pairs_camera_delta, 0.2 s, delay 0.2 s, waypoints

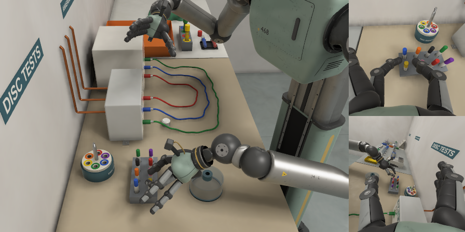R -71 -231 1024, -9 67 -74, -90 -38 -23, 126, tips 0 -75 145, 23 74 147, 0 74 147, -23 74 147. L -64 169 910, -83 37 41, 11 -61 79, 21, tips 0 21 145, 23 -103 129, 0 -18 147, -23 -103 129. Base. Camera 790, 2 -79 -62

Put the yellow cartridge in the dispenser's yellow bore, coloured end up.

R: position x=+0 y=+0 z=+0 rotation rx=+0.0 ry=+0.0 rz=+0.0 | L: position x=+0 y=+12 z=+9 grip=-21 thumb thumb_x=+0 thumb_y=-9 thumb_z=+0 index index_x=+0 index_y=+0 index_z=+0 middle middle_x=+0 middle_y=+8 middle_z=+0 ring ring_x=+0 ring_y=+0 ring_z=+0 | base forward=+0 left=+0 turn_left=+0.0
